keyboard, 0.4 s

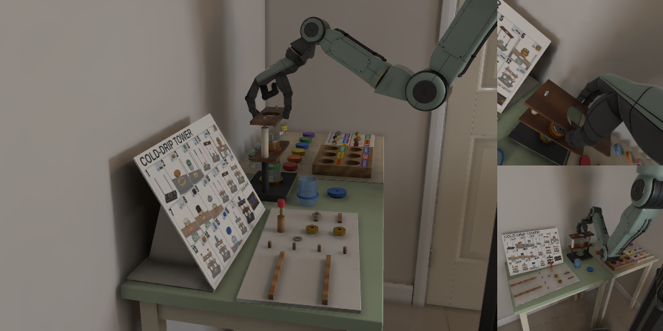R 59 292 1429, 0 100 2, -97 -1 24, 68, tips 20 10 149, 31 97 150, 9 97 150, -13 52 67. Base. Camera 529, 0 30 95, 100 1 0

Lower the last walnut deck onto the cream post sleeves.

> f9 s1 x14
